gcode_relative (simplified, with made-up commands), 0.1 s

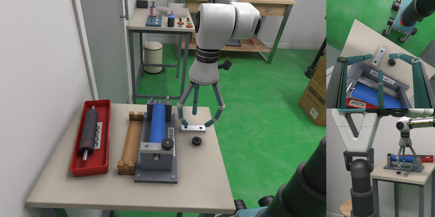R 382 -176 56, 0 0 -100, 16 99 0, 60, tips 0 -36 200, 31 18 199, -32 19 199. Camera 569 295 468, -14 -79 -60, -99 14 3

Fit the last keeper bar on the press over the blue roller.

G91 G1 X0.1 Y-0.1 Z-2.1 A0.0 B0.0 C0.3 S60.0
